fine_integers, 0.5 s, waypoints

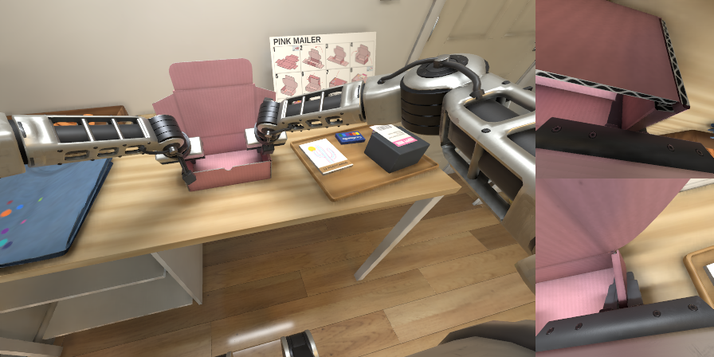R 642 -114 825, 57 1 -82, 2 -100 0, 9. L 630 112 825, 57 1 -82, -2 100 0, 9. Base. Head -13 46. Camera 119 -17 1230, 68 -15 -72, -22 -98 0
64179,-11360,82514,-29931,-340,-9353,900,62992,11151,82528,-226,25337,54,893,0,0,0,-2191,7977

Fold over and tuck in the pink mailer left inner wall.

67518,-12080,82497,-29727,-1008,-9312,3931,66499,10434,82519,-819,25244,287,4012,-1,-1,-1,-2066,7929
